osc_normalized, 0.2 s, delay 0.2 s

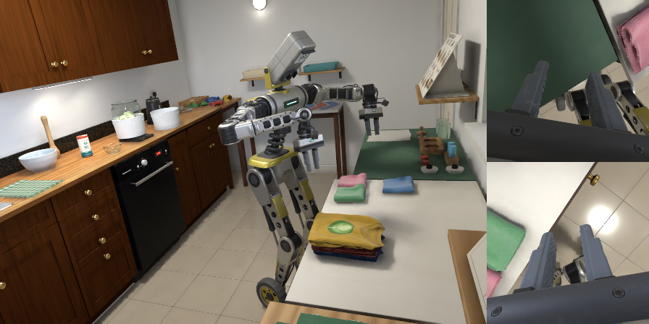R 427 -306 1002, 16 -6 -98, -35 -94 0, 26. L 409 237 991, 20 -22 -96, -34 -93 14, 40. Base. Camera 1232 -1415 1501, -70 65 -31, 71 69 -14

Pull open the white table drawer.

[-0.014, -0.027, -0.027, -0.001, -0.018, 0.023, 0.53, 0.000, 0.000, 0.000, 0.000, 0.000, 0.000, 0.27, 0.000, 0.000, 0.000]
